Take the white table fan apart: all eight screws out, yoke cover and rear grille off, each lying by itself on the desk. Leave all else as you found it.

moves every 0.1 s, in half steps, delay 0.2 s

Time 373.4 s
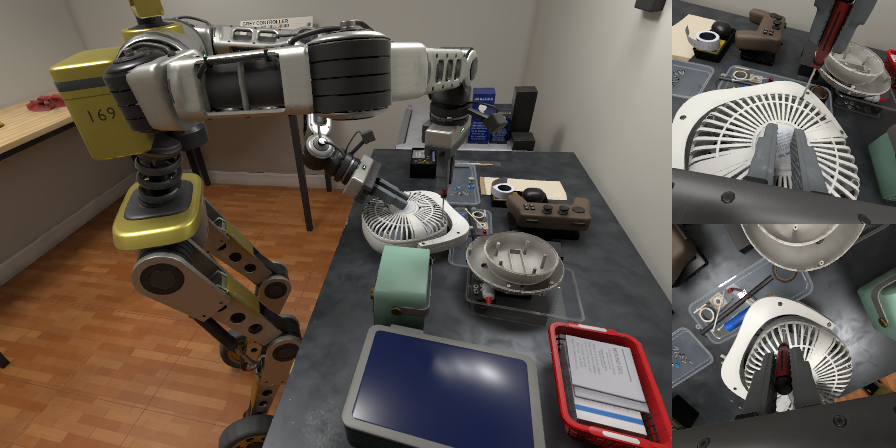C535 R545594409501600500455501411014e501526353 L528609420583551477473500404015e479541492

R500510497499376502500e500502500
R500510497499376502500
R498510499497376500500
R498510499497376500500
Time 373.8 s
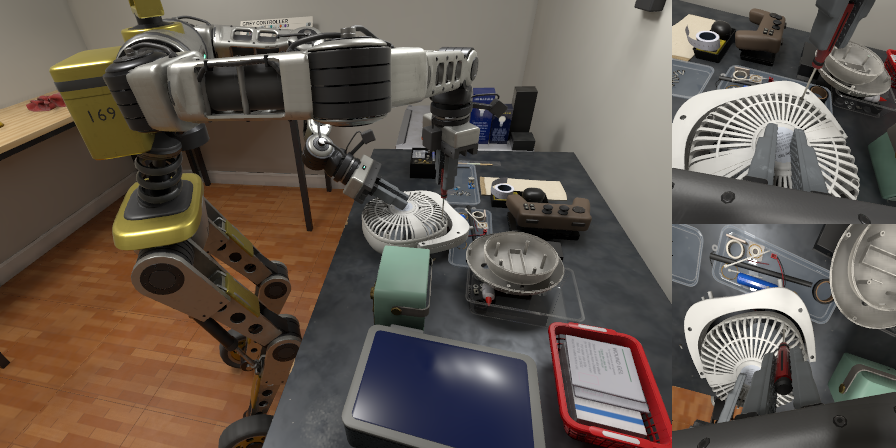C535 R545594409501600501542500409014e501527352 L528609420583551477473500404015e479541492

R500510497498374503500
R500510497498374503500
R500512497499376502500
R500510497499376502500e502500504
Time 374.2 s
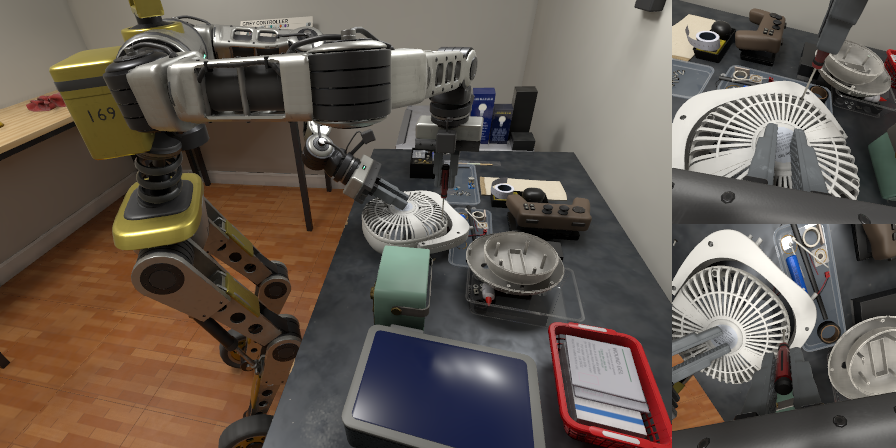C535 R545594409501600500597499476014e501528352 L528609420583551477473500404015e479541492

R501510498498376503500
R500512500498376503500
R498512499499376502500
R498512499499374502500
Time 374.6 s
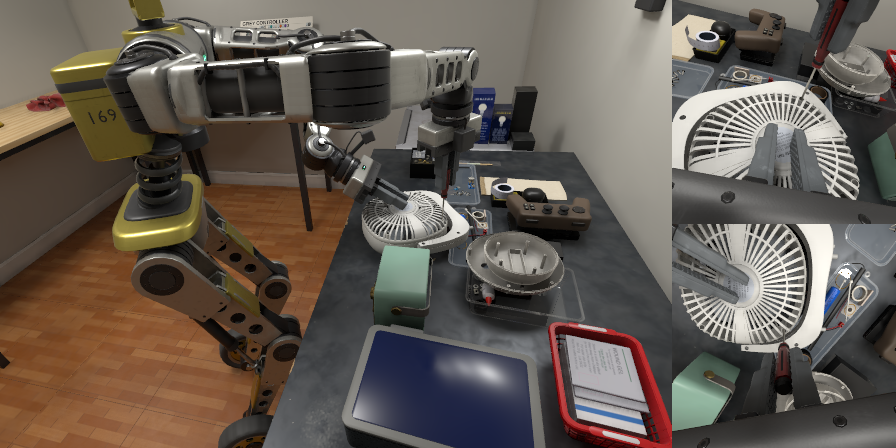C535 R545594409501600501579499561014e501528352 L528609420583551477473500404015e479542493

R498510499499374502500
R500508500499376502500e502498504
R500506500499392502500e502498504
R502502501499474502500
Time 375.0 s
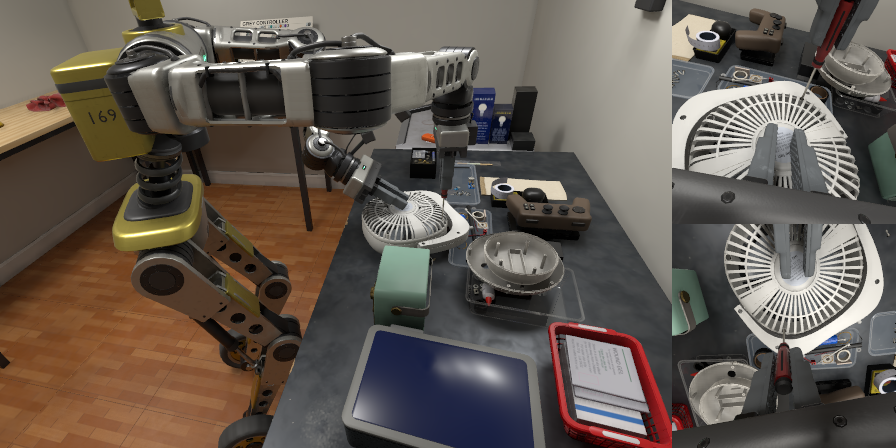C535 R545594409501600501502499600014e501529352 L528609420583551477473500404015e479542493

R503500500499564502500
R503498500499610502500
R503500500500620500500
R503500500500622500500
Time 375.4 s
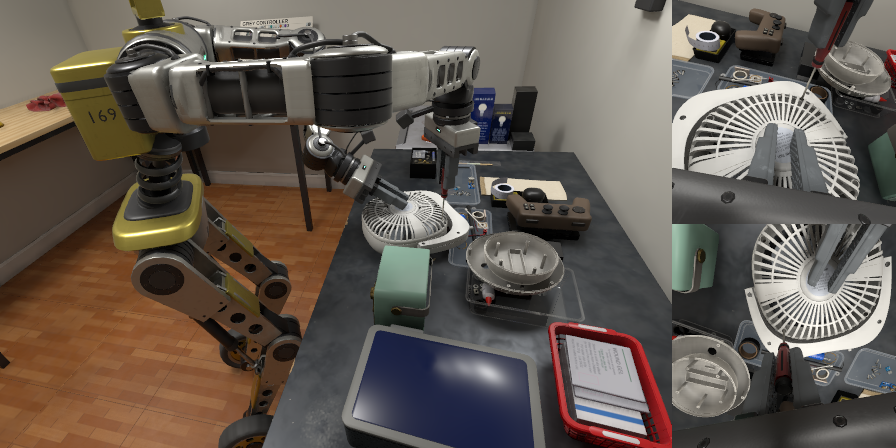C535 R545594409500600500472500596014e501529353 L528609420583551477473500404015e479541493

R501502498502622501500e500492500
R500502500502620501500
R500502500500620500500
R500502500500622500500
